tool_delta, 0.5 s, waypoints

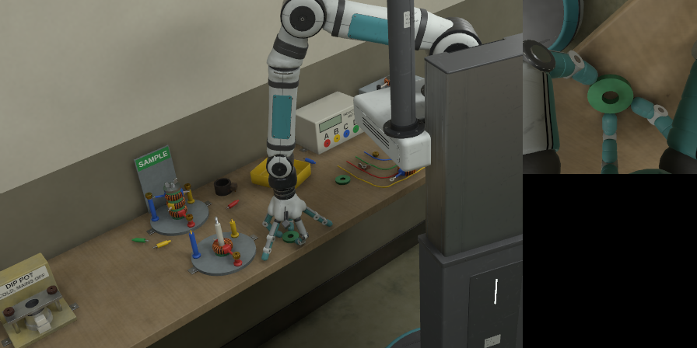R -65 1077 1431, 0 100 0, -55 0 83, 50, tips 0 -33 134, 113 -36 129, 19 27 134, -20 27 134, -111 -36 131. Base. Camera 1078, -7 51 86, 99 14 0

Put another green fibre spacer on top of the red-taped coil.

R500500503500500500491t500501500i500500500m498496499r503497499l498500498 B500500500
